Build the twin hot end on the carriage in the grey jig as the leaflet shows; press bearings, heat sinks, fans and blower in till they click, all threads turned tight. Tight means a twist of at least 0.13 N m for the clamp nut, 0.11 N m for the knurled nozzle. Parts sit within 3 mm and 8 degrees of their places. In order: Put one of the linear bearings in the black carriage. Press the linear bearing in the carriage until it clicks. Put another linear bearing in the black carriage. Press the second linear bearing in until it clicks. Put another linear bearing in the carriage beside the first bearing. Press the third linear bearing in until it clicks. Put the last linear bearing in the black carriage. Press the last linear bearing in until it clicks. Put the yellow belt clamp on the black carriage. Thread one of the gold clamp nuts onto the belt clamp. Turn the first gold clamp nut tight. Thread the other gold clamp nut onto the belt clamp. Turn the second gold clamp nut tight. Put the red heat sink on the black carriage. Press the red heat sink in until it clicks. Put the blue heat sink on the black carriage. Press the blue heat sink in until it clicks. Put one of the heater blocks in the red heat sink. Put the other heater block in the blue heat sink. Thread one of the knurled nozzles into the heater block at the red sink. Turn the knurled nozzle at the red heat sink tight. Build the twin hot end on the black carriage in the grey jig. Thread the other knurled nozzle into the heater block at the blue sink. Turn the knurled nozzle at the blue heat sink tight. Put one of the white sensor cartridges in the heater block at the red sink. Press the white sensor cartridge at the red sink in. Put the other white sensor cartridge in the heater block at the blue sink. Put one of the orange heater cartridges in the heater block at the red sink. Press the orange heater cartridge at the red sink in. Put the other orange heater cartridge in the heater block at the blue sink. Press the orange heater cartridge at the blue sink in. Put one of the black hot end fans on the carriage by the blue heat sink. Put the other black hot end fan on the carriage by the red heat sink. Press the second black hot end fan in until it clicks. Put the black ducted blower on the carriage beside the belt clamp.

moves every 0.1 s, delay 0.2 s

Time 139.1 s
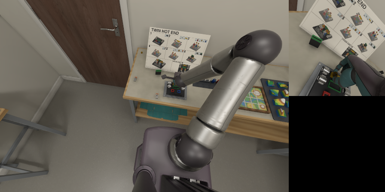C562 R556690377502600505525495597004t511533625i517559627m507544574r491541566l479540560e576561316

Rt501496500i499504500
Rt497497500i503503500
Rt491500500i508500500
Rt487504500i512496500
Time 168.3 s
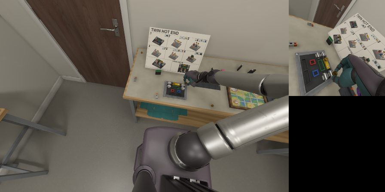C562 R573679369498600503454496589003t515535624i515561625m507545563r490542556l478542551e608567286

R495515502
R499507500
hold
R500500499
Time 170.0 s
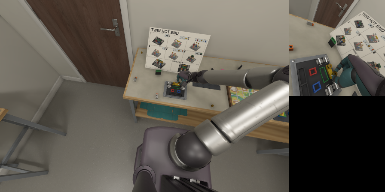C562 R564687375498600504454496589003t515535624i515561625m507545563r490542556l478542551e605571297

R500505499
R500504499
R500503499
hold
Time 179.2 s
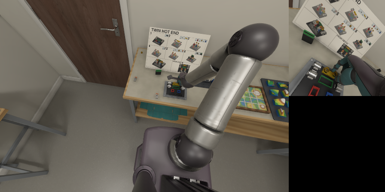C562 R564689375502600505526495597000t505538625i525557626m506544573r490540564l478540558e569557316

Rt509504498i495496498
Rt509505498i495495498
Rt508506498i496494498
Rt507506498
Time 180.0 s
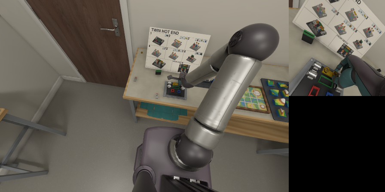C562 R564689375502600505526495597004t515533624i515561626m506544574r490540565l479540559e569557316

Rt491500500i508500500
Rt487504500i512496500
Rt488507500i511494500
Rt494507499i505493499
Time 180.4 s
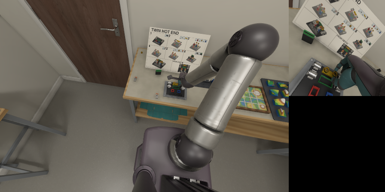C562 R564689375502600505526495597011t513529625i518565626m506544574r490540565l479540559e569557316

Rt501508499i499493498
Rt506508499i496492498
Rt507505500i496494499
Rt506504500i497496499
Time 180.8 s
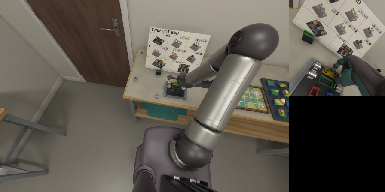C562 R564689375502600505526495597000t502537624i528557625m506544574r490540565l479540559e569557316

Rt506503500i496496499
R500500499t507503499i496497498
Rt508503499i495497498
Rt509504499i495496498
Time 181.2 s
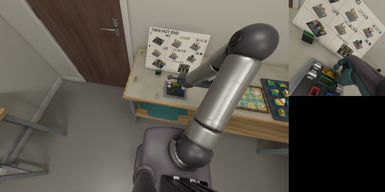C562 R564689375502600505526495597000t505538624i525557626m506544574r490540565l479540559e569557316

Rt509504498i495495498
Rt509505498i496494498
Rt508506498
Rt504500500i498500500
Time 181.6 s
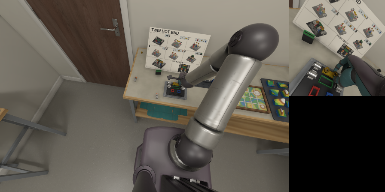C562 R564689375502600505526495597003t510534625i519560626m506544574r490540565l479540559e569557316

Rt503497500i499503500
Rt502495500i499505500
Rt499496500i501504500
Rt493498500i506502500
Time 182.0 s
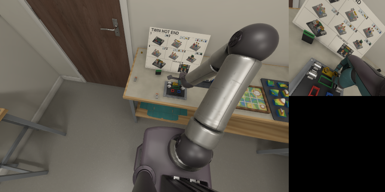C562 R564689375502600505526495597005t515533625i516562626m506544574r490540565l479540559e569557316

Rt488503500i511497500
Rt487506500i512494500
Rt492507500i508493500
Rt499508499i501493499
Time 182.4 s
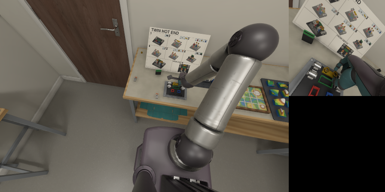C562 R564689375502600505526495597010t510529625i521565626m506544574r490540565l479540559e569557316

Rt504509499i496492498
Rt506508499i495492498
Rt506504500i496495499
Rt506503500i497496499
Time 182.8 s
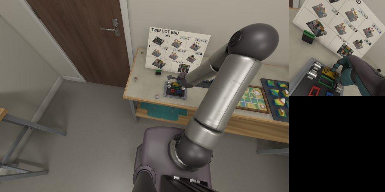C562 R564689375502600505526495597000t503537624i528557626m506544574r490540565l479540559e569557316

Rt507503499i497497498
Rt508503499i496497498
Rt509503499i495497498
Rt509504498i495496498
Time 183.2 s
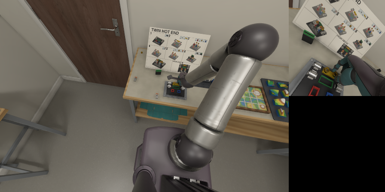C562 R564689375502600505526495597000t505537625i524557626m506544574r490540565l479540559e569557316

Rt509505498i495495498
Rt508506498
hold
Rt504498500i499501500
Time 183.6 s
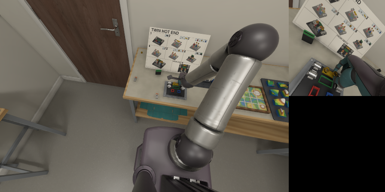C562 R564689375502600505526495597003t510534624i519560626m506544574r490540565l479540559e569557316

Rt502495500i499504500
Rt501495500i499504500
Rt495497500i503503500
Rt490501500i509500500
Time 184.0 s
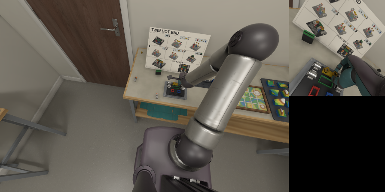C562 R564689375502600505526495597007t516532624i516562626m506544574r490540565l479540559e569557316

Rt486505500i512496500
Rt489507500i510493500
Rt496508500i504493500
Rt503508499i498492499
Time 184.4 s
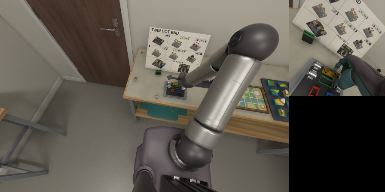C562 R564689375502600505526495597009t507530625i524564626m506544574r490540565l479540559e569557316

Rt506509499i495492498
Rt507505500
Ri497496499
Rt507503499i497496498
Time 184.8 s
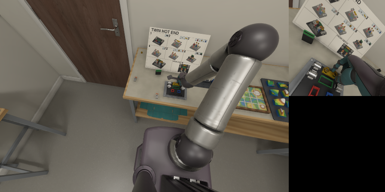C562 R564689375502600505526495597000t504538624i526556626m506544574r490540565l479540559e569557316

Rt507503499i496497498
Rt508503498i495497498
Rt509504498i495496498
Rt509504498i495495498
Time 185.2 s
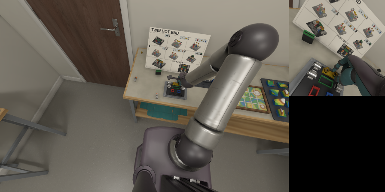C562 R564689375502600505526495597000t506537624i524558626m506544574r490540565l479540559e569557316

Rt509505498i496494498
Rt508506498
Rt504499500i498501500
Rt502497500i499503500
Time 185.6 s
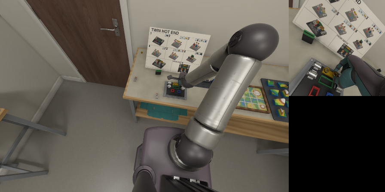C562 R564689375502600505526495597004t512534624i517561626m506544574r490540565l479540559e569557316

Rt501495500i499505500
Rt498496500i502503500
Rt492499500i507501500
Rt487504500i511497500
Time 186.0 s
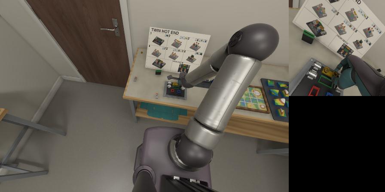C562 R564689375502600505526495597008t516531624i515563626m506544574r490540565l479540559e569557316

Rt487507500i512494500
Rt493507500i507493500
Rt500508500i500493499
Rt506508499i496492498
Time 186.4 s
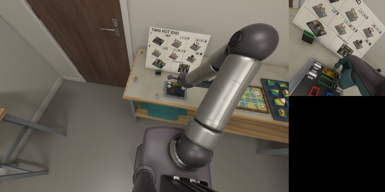C562 R564689375502600505526495597006t504532624i526562626m506544574r490540565l479540559e569557316

Rt507508499i495492498
Rt507504500i497496499
Rt506503500i496496499
Rt507503499
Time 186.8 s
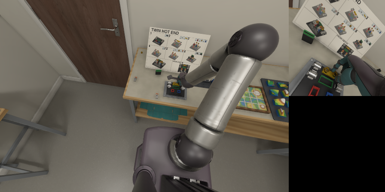C562 R564689375502600505526495597000t504538624i526556626m506544574r490540565l479540559e569557316

Rt508503499i496497498
Rt509503499i495496498
Rt510504499i495496498
Rt509505498i495495498
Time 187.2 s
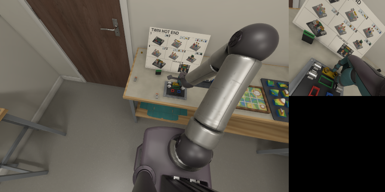C562 R564689375502600505526495597000t506536624i523558626m506544574r490540565l479540559e569557316

Rt508506498
hold
Rt503498500i499502500
Rt502495500i499505500
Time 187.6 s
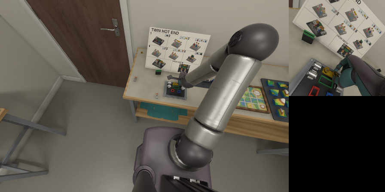C562 R564689375502600505526495597004t514533625i516561626m506544574r490540565l479540559e569557316

R500500499t500495500i500504500
Rt494497500i505502500
Rt489502500i510498500
Rt486506500i512495500
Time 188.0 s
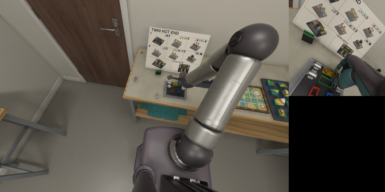C562 R564689375502600505526495597009t516530625i515564626m506544574r490540565l479540559e569557316

Rt491507499i509494499
Rt497508499i502493499
Rt504508499i497492498
Rt506508500i495492499
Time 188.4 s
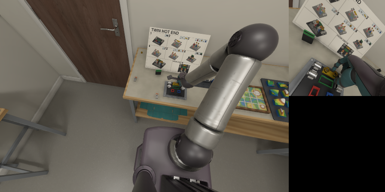C562 R564690375502600505526495597004t503533625i528561626m506544574r490540565l479540559e569557316

Rt507504500i497495499
Ri497496499
Rt507503499i497497498
Rt508503499i496497498
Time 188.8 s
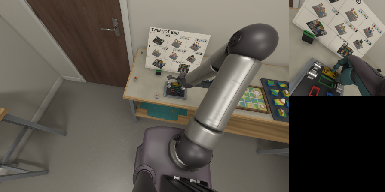C562 R564690375502600505526495597000t504538625i525556626m506544574r490540565l479540559e569557316

Rt508503499i495497498
Rt509504498i495496498
Rt509505498i495495498
Rt509506498i496494498
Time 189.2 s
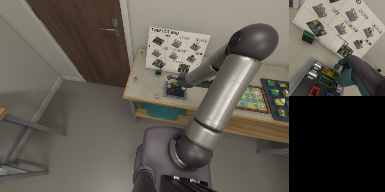C562 R564690375502600505526495597001t507536624i522559626m506544574r490540565l479540559e569557316

hold
Rt504499500i498501500
Rt502496500i499504500
Rt501495500i499504500
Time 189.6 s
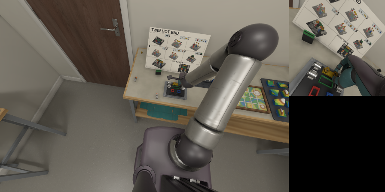C562 R564690375502600505526495597004t514533624i516561626m506544574r490540565l479540559e569557316

Rt497497500i503503500
Rt491500500i508500500
Rt487504500i512497500
Rt488506500i511494500
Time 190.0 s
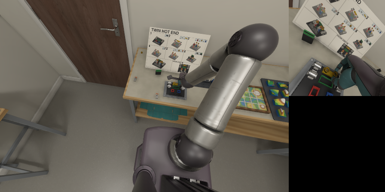C562 R564690375502600505526495597010t516529624i515564626m506544574r490540565l479540559e569557316

Rt494507500i505493500
Rt501508499i499492499
Rt506509499i495492498
Rt507506500
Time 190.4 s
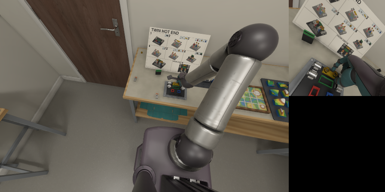C562 R564690375502600505526495597003t502534625i528560626m506544574r490540565l479540559e569557316

Rt506504500
Rt506503500i497496499
Rt507503499i496497499
Rt508503498i495497498
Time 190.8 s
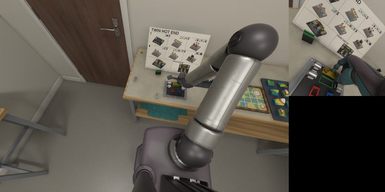C562 R564690375502600505526495597000t505538625i525556626m506544574r490540565l479540559e569557316

Rt509503498i495496498
Rt509504498i495495498
Rt509505498i496494498
Rt508506498
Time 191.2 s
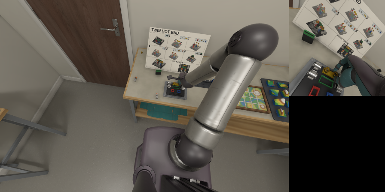C562 R564690375502600505526495597002t509535624i520560626m506544574r490540565l479540559e569557316

Rt504500500i498500500
Rt503497500i499503500
Rt502495500i499505500
Rt499496500i501504499
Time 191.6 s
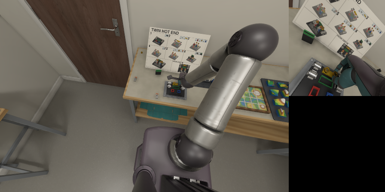C562 R564690375502600505526495597004t515533624i516561626m506544574r490540565l479540559e569557316

Rt493499500i506502500
Rt488503500i511498500
Rt487506500i512494500
Rt492507500i508493500
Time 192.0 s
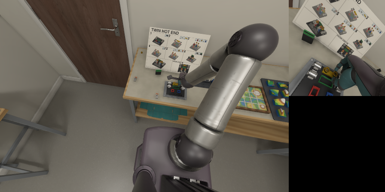C562 R564690375502600505526495597011t512529624i519565626m506544574r490540565l479540559e569557316

Rt498508500i501493499
Rt504508499i496492498
Rt506508499i495492498
Rt507504500i497495499
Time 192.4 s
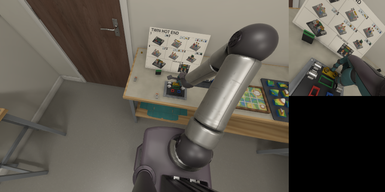C562 R564690375502600505526495597000t503537624i528557626m506544574r490540565l479540559e569557316

Ri497496499
Rt507503499i497497498
Rt508503499i496497498
Rt509503498i495497498
Rt509504498i494496498
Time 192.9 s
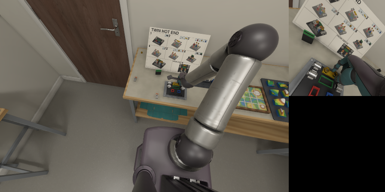C562 R564690375502600505526495597000t505537625i524557626m506544574r490540565l479540559e569557316

Rt509505498
Rt508506498i497494498
Rt507507498
Rt503498500i498502500
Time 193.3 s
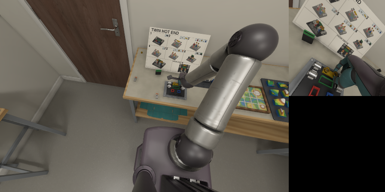C562 R564690375502600505526495597003t511534624i518560626m506544574r490540565l479540559e569557316

Rt502495500i498504500
Ri499504500
Rt496497500i504503500
Rt490501500i509500500
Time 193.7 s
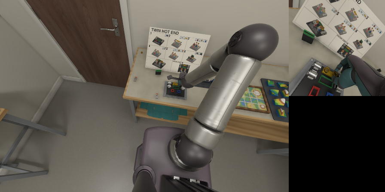C562 R564690375502600505526495597007t516532624i515563626m506544574r490540565l479540559e569557316

Rt486505500i512496500
Rt489507500i510493500
Rt496508500i504493500
Rt503508500i498492499
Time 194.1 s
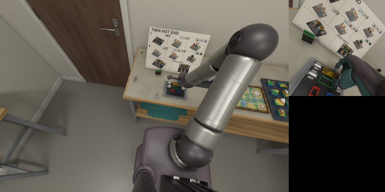C562 R564690375502600505526495597009t507530624i523564626m506544574r490540565l479540559e569557316

Rt506508499i495492498
Rt507505500i496495499
hold
Rt507503499i497496498
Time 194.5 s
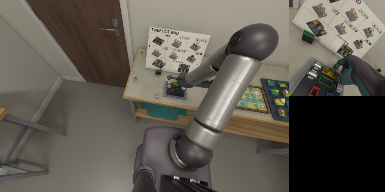C562 R564690375502600505526495597000t504538625i526556626m506544574r490540565l479540559e569557316

Rt507503499i496497498
Rt508503498i495497498
Rt509504498i495496498
Rt509505498i495495498
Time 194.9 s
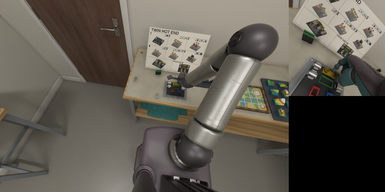C562 R564690375502600505526495597000t506536624i523558626m506544574r490540565l479540559e569557316

Rt509506498
Ri498494498
Rt504499500i498501500
Rt503496500i499503500
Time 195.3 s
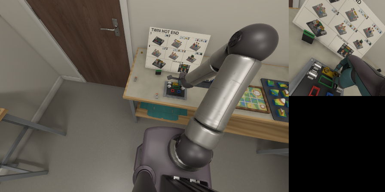C562 R564690375502600505526495597004t513534624i517561626m506544574r490540565l479540559e569557316

Rt502495500i499504500
Rt498496500i502503500
Rt492499500i507501500
Rt487504500i511497500
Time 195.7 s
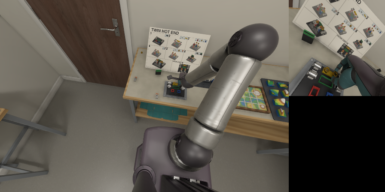C562 R564690375502600505526495597009t516530624i515564626m506544574r490540565l479540559e569557316

Rt487507500i511494500
Rt493508500i506494500
Rt500508500i500493499
Rt506508499i496492498
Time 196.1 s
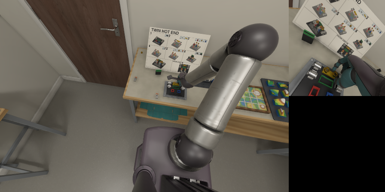C562 R564690375502600505526495597005t503533625i527561626m506544574r490540565l479540559e569557316

Rt507507499i496492498
Rt507504500i497496499
Rt506503500i497496499
Rt507503499i496497498
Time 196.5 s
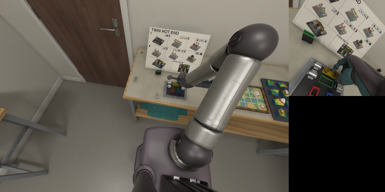C562 R564690375502600505526495597000t504538624i526556626m506544574r490540565l479540559e569557316

Rt508503498i496497498
Rt509503498i495497498
Rt509504498i495496498
Rt509505498i495495498
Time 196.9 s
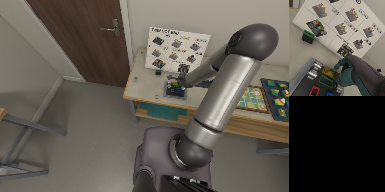C562 R564690375502600505526495597000t507536624i522559626m506544574r490540565l479540559e569557316

Rt508506498
hold
Rt503498500i499502500
Rt502495500i499505500
